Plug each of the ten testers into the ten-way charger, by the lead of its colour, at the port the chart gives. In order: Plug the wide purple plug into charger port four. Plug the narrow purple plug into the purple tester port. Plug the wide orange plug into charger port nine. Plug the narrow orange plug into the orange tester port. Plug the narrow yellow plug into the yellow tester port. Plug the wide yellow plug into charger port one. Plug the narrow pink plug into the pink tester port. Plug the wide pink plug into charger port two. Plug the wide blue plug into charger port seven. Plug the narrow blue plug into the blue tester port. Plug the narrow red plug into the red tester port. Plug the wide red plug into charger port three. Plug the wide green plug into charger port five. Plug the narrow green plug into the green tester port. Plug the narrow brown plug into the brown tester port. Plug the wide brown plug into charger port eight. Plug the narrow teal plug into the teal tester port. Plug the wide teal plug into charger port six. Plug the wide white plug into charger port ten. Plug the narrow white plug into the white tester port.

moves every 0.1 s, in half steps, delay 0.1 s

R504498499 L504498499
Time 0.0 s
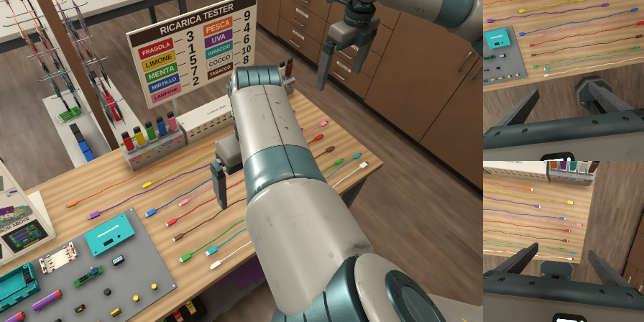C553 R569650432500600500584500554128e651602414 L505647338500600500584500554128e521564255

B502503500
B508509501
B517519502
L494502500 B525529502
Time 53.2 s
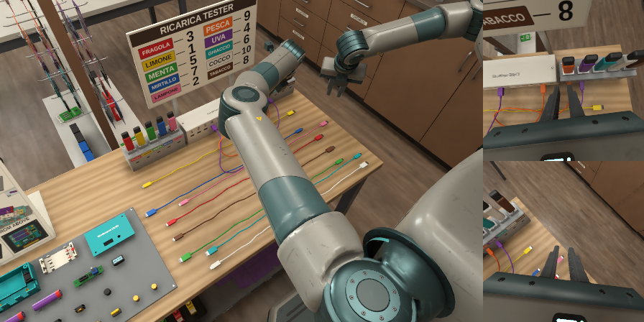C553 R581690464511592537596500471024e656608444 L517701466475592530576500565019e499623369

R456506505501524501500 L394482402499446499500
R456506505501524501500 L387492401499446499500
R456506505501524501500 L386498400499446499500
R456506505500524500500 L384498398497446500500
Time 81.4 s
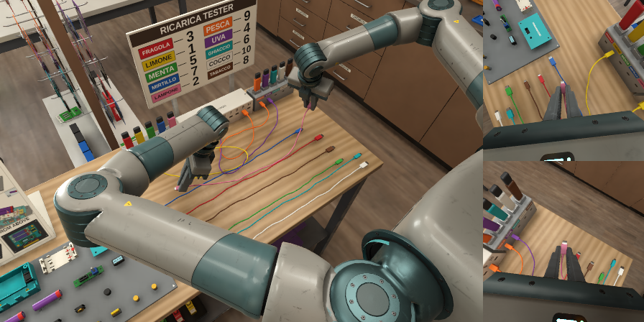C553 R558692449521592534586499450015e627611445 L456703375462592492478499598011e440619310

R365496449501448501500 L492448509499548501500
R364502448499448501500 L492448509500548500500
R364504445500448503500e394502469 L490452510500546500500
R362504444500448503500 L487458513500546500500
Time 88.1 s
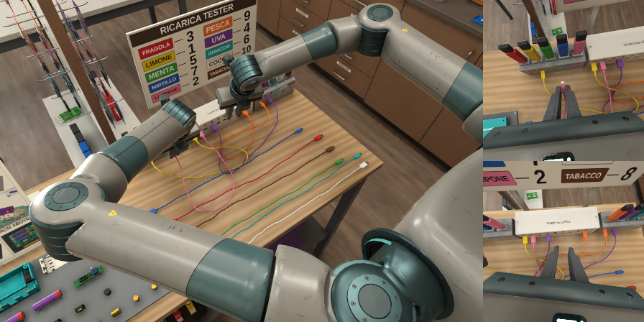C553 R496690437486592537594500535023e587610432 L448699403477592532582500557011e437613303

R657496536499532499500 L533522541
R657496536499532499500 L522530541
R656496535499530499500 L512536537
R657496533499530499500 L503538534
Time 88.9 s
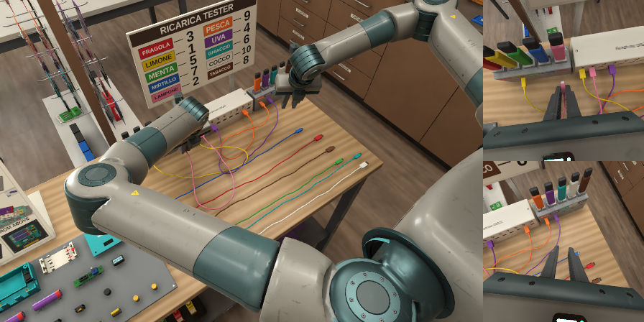C553 R543689448498592539600501503023e624607444 L453708414477592532582500557011e442620316

R648496532500530497500 L496510513
R628496527501526499500 L494504511
R602496521500520500500 L493502510
R567496512500514500500
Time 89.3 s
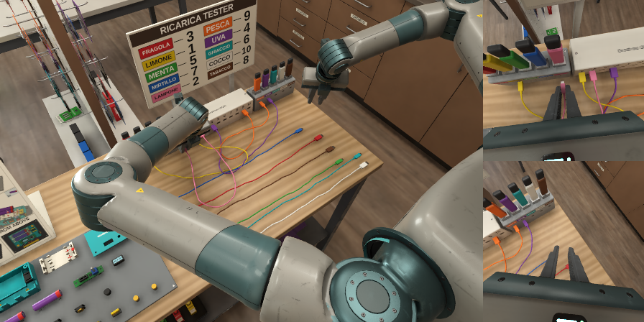C553 R566689453505592538599500487023e644608445 L452710417477592532582500557011e443621318

hold
hold
L499498499
hold
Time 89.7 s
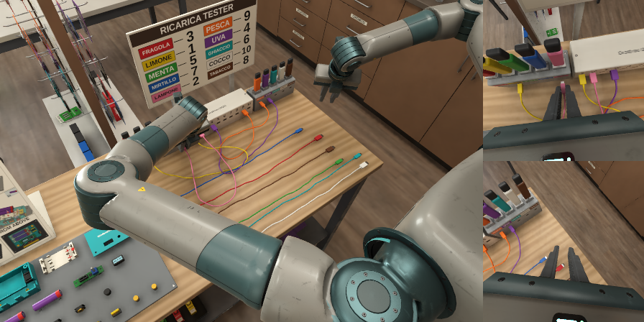C553 R574688455507592538598501481023e651608444 L452711418477592532582500557011e444621318

hold
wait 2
R500498497 L499498496
hold
hold
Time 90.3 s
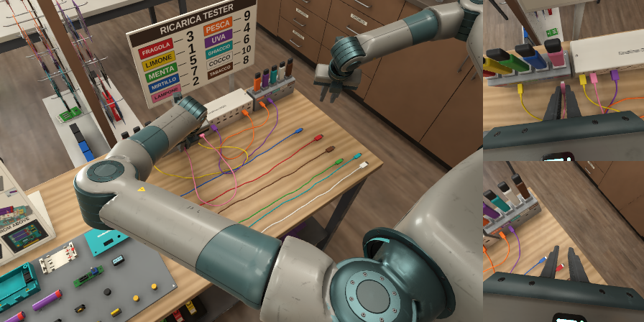C553 R574688455507592538598500481023e651608444 L452711418477592532582500557011e444621318

R500500497
L500496497
hold
R500498497
hold
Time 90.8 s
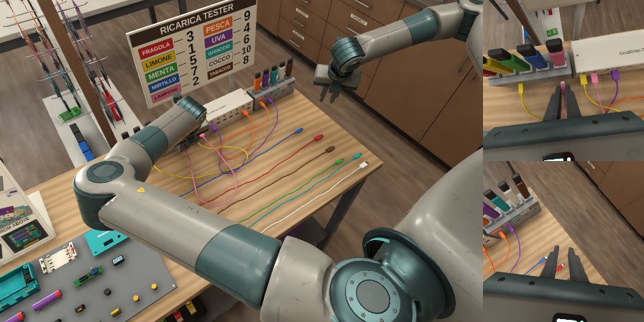C553 R574689455507592538598500481023e651608444 L451710418477592532582500557011e443621318

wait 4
L501500501
L500502506
L499502510
L495500514
L492498514
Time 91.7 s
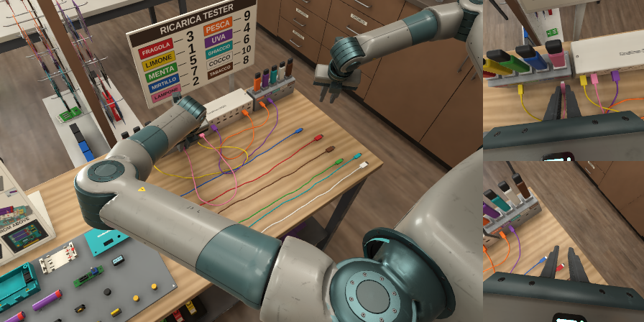C553 R574689454507592538598500481023e651608444 L451711418477592532582500557011e444622319

L490498516
L487498516
L485498519
hold
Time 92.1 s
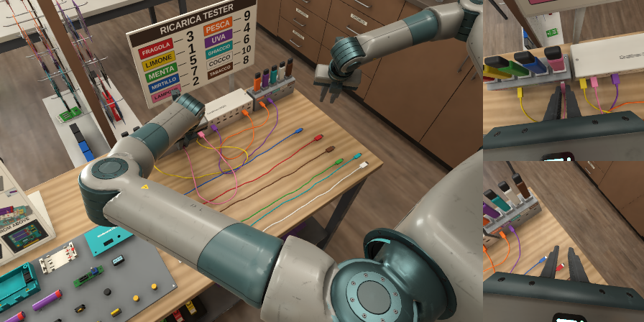C553 R574688454507592538598500481023e651608444 L450711420478592531582500557011e445622321

R499500501
hold
hold
R500500500500502500495 L494500506
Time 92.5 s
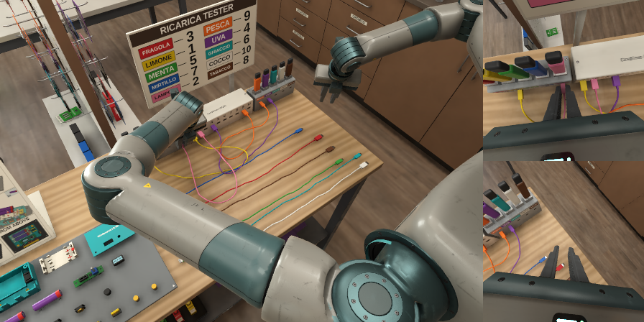C553 R574688454507592538598500481023e650608444 L450711421478593531582500557011e445622322

R499502501500506500500 L499500501504500501510
R500502503500510500500 L499498501504500501505
R500502503500514500500
R503502503500516500500e480496500 L503488494501500501500
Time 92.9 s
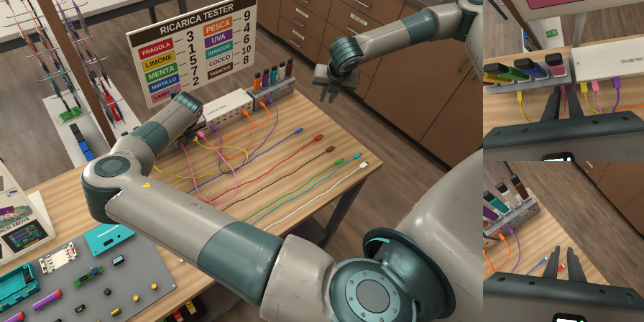C553 R573689455508592538598500478018e650608444 L449711422478592532582500557016e445622322

R504502501500520500500 L504478493e500488503
R503504503500520500500 L506462489501494501500e499476501
R501504504500522500500 L505448483500488500507
R502506507501522499500 L507448476500474500500
